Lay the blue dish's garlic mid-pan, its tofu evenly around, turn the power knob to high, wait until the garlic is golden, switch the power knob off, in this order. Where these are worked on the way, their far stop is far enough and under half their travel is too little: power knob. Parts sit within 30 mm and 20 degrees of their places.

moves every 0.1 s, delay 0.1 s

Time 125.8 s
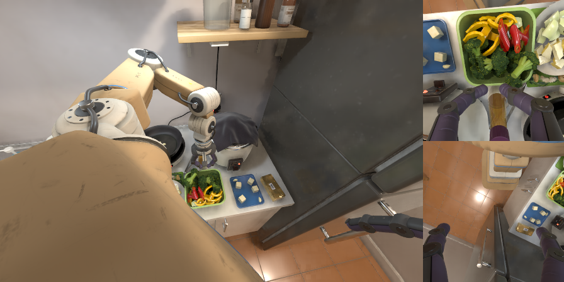C548 R562557247500600500442500581126t500426646i500574647e570473189 L495632334500600500401500487016t500517646i500484646e454541359 E554547

L552505479500502499500e564497491
L553506481500502499500e556501487
L552507482499503499500e551505483
L553506483
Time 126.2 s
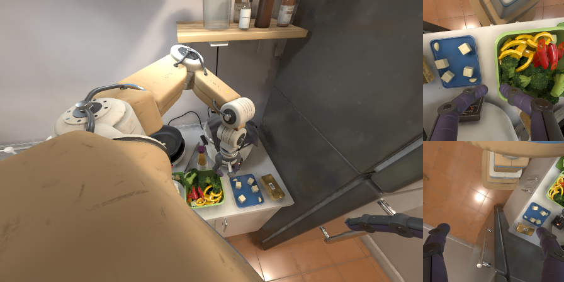C548 R562557247500600500442500581126t500426646i500574647e569473189 L517635326499600500401499490016t500517646i500484646e482540356 E554547

L552507484500502499500
L551508484501502499500
L551513484501503499500
L545519486
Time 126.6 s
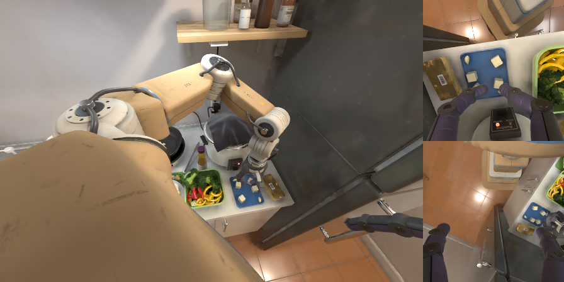C548 R561557248500600500442500581126t500426646i500574647e569473189 L540639320499600500400499493016t500517646i500484646e502543346 E554547

L533526489500502499500
L519529494500502499500
L509527497500502499500
L502521499501502499500
